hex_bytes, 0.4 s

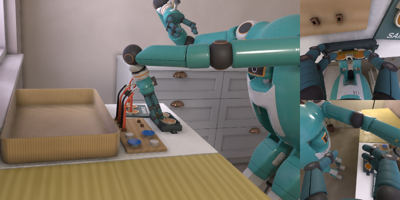R 150 99 1337, 43 44 -79, -89 5 -46, 59, tips 0 -39 145, 12 38 146, -12 38 146. L 51 388 1182, 42 90 10, -14 -5 99, 79, tips 0 42 145, 12 -68 146, -12 -40 147. Base. Camera 432, 2 28 96, 100 -7 0

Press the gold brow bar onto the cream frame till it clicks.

80080080080080080085F8008008008008008008008008006D27A87AC8768709DA74B80080180B8008C67FE800800800800800800
